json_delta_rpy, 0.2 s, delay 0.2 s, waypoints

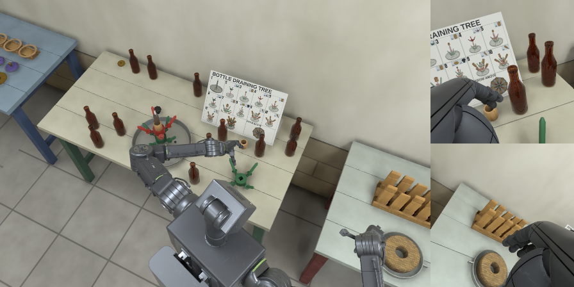R 440 -329 436, 0 0 -100, 100 0 0, 81, tips 13 -10 103, 18 89 104, 3 90 105, -11 90 102, -24 88 86. L 494 301 212, 18 -42 -89, -91 -42 1, 81, tips 12 11 103, 20 -89 104, 5 -89 105, -9 -34 55, -18 -33 49. Base. Camera -216 -280 1727, 38 39 -84, 70 -71 -1

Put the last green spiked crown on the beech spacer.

{"right": {"position": {"x": 0.2, "y": -0.3, "z": -0.2}}, "left": {"position": {"x": -5.4, "y": -31.3, "z": -84.6}, "rotation": {"roll": 2.1, "pitch": 0.5, "yaw": 7.3}, "thumb": {"thumb_x": 0.0, "thumb_y": 0.2, "thumb_z": 0.4}, "index": {"index_x": -0.1, "index_y": 0.6, "index_z": 0.1}, "middle": {"middle_x": -0.1, "middle_y": 0.6, "middle_z": -0.2}, "little": {"little_x": -0.1, "little_y": 0.0, "little_z": -0.5}}, "base": {"forward": 0.2, "left": -0.7, "turn_left": 0.0}}
